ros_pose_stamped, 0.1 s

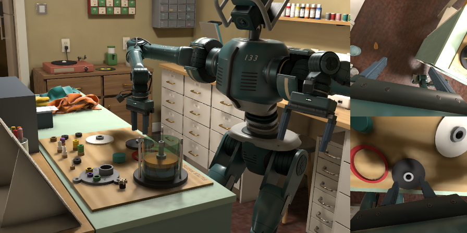R 322 -292 76, 0 -1 -100, 3 -100 1, 52. L 359 407 220, 34 0 -94, 0 -100 0, 110. Base. Camera 1332 928 575, -67 -69 -27, -72 70 2
right_pose: {position: {x: 0.3222, y: -0.2917, z: 0.0761}, orientation: {x: 1.000, y: 0.013, z: -0.001, w: 0.005}}
right_gripper: {position: 0.0518}
left_pose: {position: {x: 0.3593, y: 0.4070, z: 0.2202}, orientation: {x: 0.985, y: -0.002, z: 0.175, w: 0.001}}
left_gripper: {position: 0.1100}
base: {forward: 0.0000, left: 0.0000, turn_left: 0.000}

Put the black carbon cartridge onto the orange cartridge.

right_pose: {position: {x: 0.3216, y: -0.2909, z: 0.0671}, orientation: {x: 1.000, y: 0.013, z: -0.001, w: 0.005}}
right_gripper: {position: 0.0478}
left_pose: {position: {x: 0.3594, y: 0.4068, z: 0.2200}, orientation: {x: 0.985, y: -0.002, z: 0.175, w: 0.000}}
